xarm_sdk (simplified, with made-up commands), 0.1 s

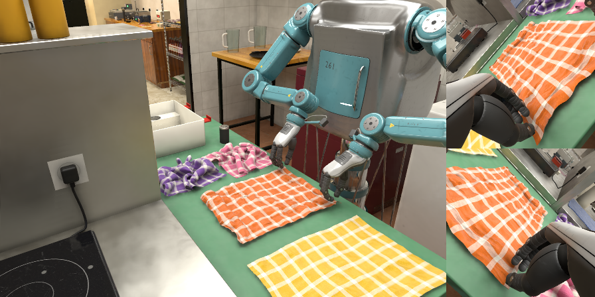R 305 -43 37, 0 0 -100, 100 7 0, 14, tips 15 33 124, 21 61 126, 4 61 125. L 311 185 37, 0 0 -100, -98 19 1, 11, tips 15 -34 124, 21 -61 125, 4 -60 125. Base. Camera 1001 750 601, -45 -78 -44, -86 51 -3
right.set_servo_cartesian([305.2, -42.6, 36.9, -179.7, 0.2, 93.9])
right.set_gripper_position(123)
right.move_thumb(15.3, 32.5, 124.2)
right.move_index(21.1, 61.3, 125.6)
right.move_middle(4.4, 61.4, 125.2)
left.set_servo_cartesian([310.9, 185.4, 37.0, 179.7, 0.2, -100.8])
left.set_gripper_position(99)
left.move_thumb(15.4, -34.3, 124.1)
left.move_index(20.8, -61.3, 124.9)
left.move_middle(3.9, -59.8, 125.0)
base.move(0.0, 0.0, 0.0)

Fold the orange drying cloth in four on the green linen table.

right.set_servo_cartesian([306.8, -42.8, 48.3, -179.7, 0.2, 93.9])
right.move_thumb(15.3, 32.0, 124.1)
right.move_index(21.1, 61.4, 125.7)
right.move_middle(4.4, 61.3, 125.2)
left.set_servo_cartesian([312.8, 185.2, 47.7, 179.8, 0.1, -100.0])
left.set_gripper_position(119)
left.move_thumb(15.5, -32.8, 124.6)
left.move_index(20.7, -61.3, 125.7)
left.move_middle(3.9, -61.5, 125.1)
base.move(0.0, -0.1, 0.0)
